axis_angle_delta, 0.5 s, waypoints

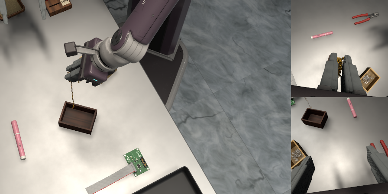R 360 -293 1059, 59 35 -73, 53 -85 2, 94. L 521 -75 1183, 15 -54 -83, -97 -24 -2, 12. Camera 957 152 2271, -38 -4 -93, -34 94 10

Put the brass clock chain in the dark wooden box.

right position: 0.0 0.0 0.0; rotation: -0.12 -0.87 0.48 0.1
left position: 0.2 0.1 -19.1; rotation: 0.24 -0.07 -0.97 0.1; gripper: 1.0
